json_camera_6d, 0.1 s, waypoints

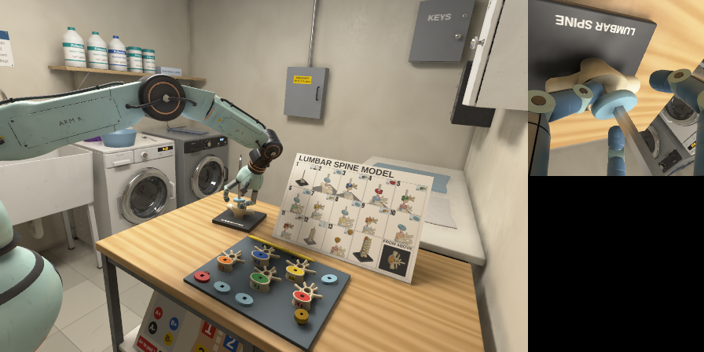R -89 86 1005, -41 73 55, -64 -66 39, 55, tips 0 -22 146, 37 21 146, -37 22 146. Base. Camera 1314, 6 -95 -30
{"arm": {"position": [-0.089, 0.086, 1.005], "rotation": [-0.644, 0.189, -0.741, -0.644, -0.657, 0.392], "gripper": 0.055, "thumb": [0.000, -0.022, 0.146], "index": [0.037, 0.021, 0.146], "middle": [-0.037, 0.022, 0.146]}, "base": [0.000, 0.000, 0.000]}

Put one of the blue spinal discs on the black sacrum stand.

{"arm": {"position": [-0.081, 0.089, 0.998], "rotation": [-0.643, 0.190, -0.742, -0.651, -0.644, 0.400], "gripper": 0.054, "thumb": [0.000, -0.021, 0.146], "index": [0.037, 0.021, 0.146], "middle": [-0.037, 0.021, 0.146]}, "base": [-0.001, 0.000, 0.000]}
